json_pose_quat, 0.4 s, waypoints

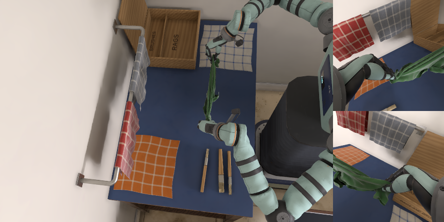R 513 -147 220, -1 43 -90, 100 0 -1, 0, tips 13 35 105, 19 42 106, 2 39 105. L 516 142 221, -1 -43 -90, -100 1 0, 0, tips 13 -36 106, 19 -40 105, 8 -44 108. Base. Camera 519 560 1364, 13 -37 -92, -99 -12 -9
{"right": {"position": [0.513, -0.147, 0.220], "rotation": [0.157, -0.691, -0.689, -0.152], "gripper": 0.000, "thumb": [0.013, 0.035, 0.105], "index": [0.019, 0.042, 0.106], "middle": [0.002, 0.039, 0.105]}, "left": {"position": [0.516, 0.142, 0.221], "rotation": [0.158, 0.688, -0.692, 0.154], "gripper": 0.000, "thumb": [0.013, -0.036, 0.106], "index": [0.019, -0.040, 0.105], "middle": [0.008, -0.044, 0.108]}, "base": [0.000, 0.000, 0.000]}

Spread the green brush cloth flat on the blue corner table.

{"right": {"position": [0.513, -0.152, 0.220], "rotation": [0.156, -0.691, -0.689, -0.151], "thumb": [0.015, 0.059, 0.095], "index": [0.015, 0.026, 0.098], "middle": [0.004, 0.033, 0.101]}, "left": {"position": [0.516, 0.147, 0.222], "rotation": [0.156, 0.688, -0.692, 0.152], "gripper": 0.001, "thumb": [0.016, -0.061, 0.095], "index": [0.016, -0.026, 0.098], "middle": [0.005, -0.032, 0.101]}}
